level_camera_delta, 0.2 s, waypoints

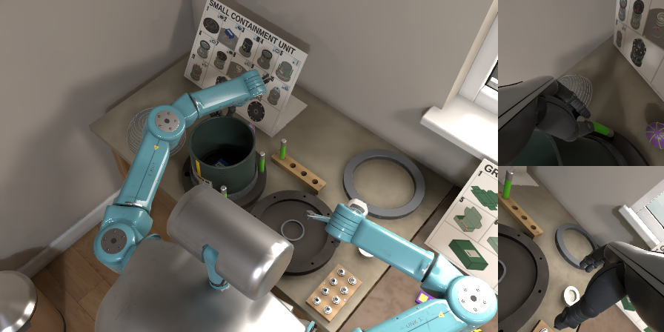R 254 1149 611, -1 100 0, 58 1 81, 90, tips 15 -6 124, 21 99 125, 4 99 125. L -77 1170 1001, 0 100 -2, 89 -1 -46, 7, tips 16 -35 124, 21 -56 125, 4 -58 126. Base. Camera 2050, 0 82 57, 100 0 0

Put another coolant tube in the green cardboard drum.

R500500500500500500499t500501500i500500500m500500500 L500500499499500500493t500491497i500504499m500505498
